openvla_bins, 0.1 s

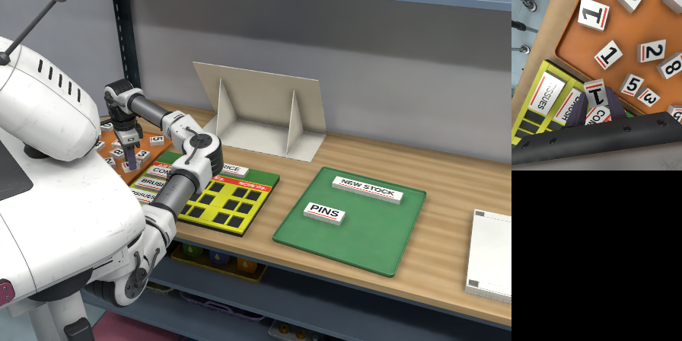R -369 -25 1597, 0 83 56, -45 -50 74, 33. Base. Camera 1801, -1 -84 -55

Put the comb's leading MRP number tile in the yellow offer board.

142 129 126 129 117 120 54 128 128 128
